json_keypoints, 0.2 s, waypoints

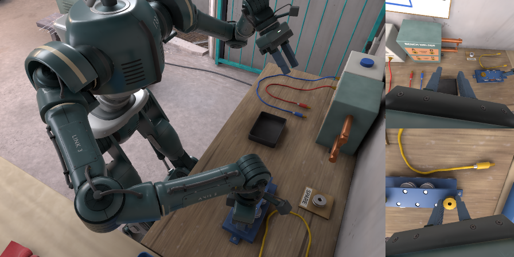R 515 -162 69, 0 0 -100, 27 -96 0, 28. L 461 250 280, 69 -14 -71, -20 -98 0, 38. Base. Camera 596 -517 768, -37 59 -72, 86 52 -2
{"right": {"points": [514.4, -161.8, 188.9, 508.4, -138.6, 68.9, 521.6, -185.1, 69.0]}, "left": {"points": [378.5, 266.2, 365.3, 455.3, 221.4, 279.7, 466.9, 278.0, 280.0]}, "base": [0.0, 0.0, 0.000]}

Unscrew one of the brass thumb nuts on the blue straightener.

{"right": {"points": [514.4, -161.5, 188.9, 512.3, -151.2, 68.9, 517.8, -170.7, 68.9]}, "left": {"points": [378.5, 266.5, 365.2, 455.3, 221.7, 279.6, 466.9, 278.3, 279.9]}, "base": [-0.1, 0.1, 0.000]}
